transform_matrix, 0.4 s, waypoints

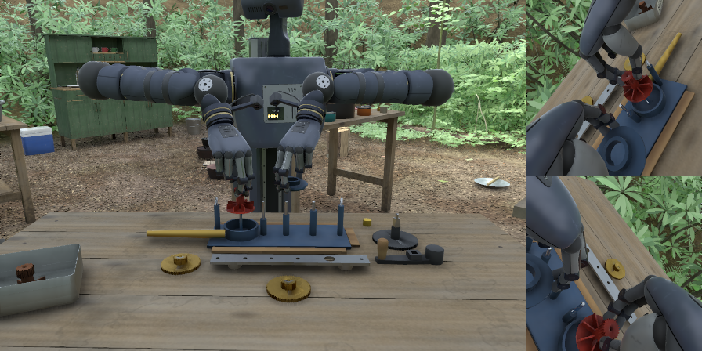R 527 -187 110, 4 1 -100, 97 26 4, 14, tips 15 31 124, 23 61 126, 6 60 125, -10 43 56, -22 41 51. L 488 -66 108, -1 0 -100, -77 64 0, 68, tips 15 -5 125, 24 -88 126, 6 -88 126, -10 -43 56, -22 -42 51. Base. Camera 1305 -274 360, -95 17 -27, 18 98 -1
right matrix: -0.260 0.965 0.036 0.527 0.966 0.259 0.014 -0.187 0.004 0.038 -0.999 0.110; gripper: 0.014; thumb: 0.015 0.031 0.124; index: 0.023 0.061 0.126; middle: 0.006 0.060 0.125; ring: -0.010 0.043 0.056; little: -0.022 0.041 0.051
left matrix: -0.636 -0.772 -0.006 0.488 -0.772 0.636 -0.001 -0.066 0.005 0.004 -1.000 0.108; gripper: 0.068; thumb: 0.015 -0.005 0.125; index: 0.024 -0.088 0.126; middle: 0.006 -0.088 0.126; ring: -0.010 -0.043 0.056; little: -0.022 -0.042 0.051
base: 0.000 0.000 0.000

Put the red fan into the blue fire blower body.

right matrix: -0.260 0.965 0.036 0.527 0.966 0.260 0.014 -0.187 0.004 0.038 -0.999 0.110; gripper: 0.022; thumb: 0.015 0.027 0.124; index: 0.023 0.066 0.126; middle: 0.006 0.064 0.125; ring: -0.011 0.043 0.055
left matrix: -0.636 -0.772 -0.006 0.488 -0.772 0.636 -0.001 -0.066 0.005 0.004 -1.000 0.109; gripper: 0.053; thumb: 0.015 -0.015 0.125; index: 0.023 -0.083 0.126; middle: 0.006 -0.085 0.125; ring: -0.010 -0.044 0.055
